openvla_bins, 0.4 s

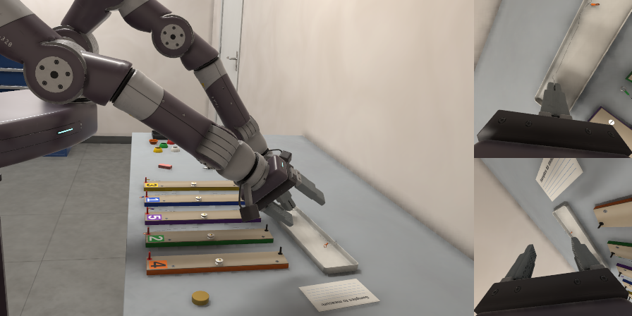R 127 96 868, 73 52 45, -68 57 46, 70. L 130 118 1138, 52 82 24, -73 57 -38, 1. Camera 1286, 7 -95 -29

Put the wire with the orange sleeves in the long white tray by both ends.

128 128 128 128 128 128 191 128 132 126 127 138 132 0
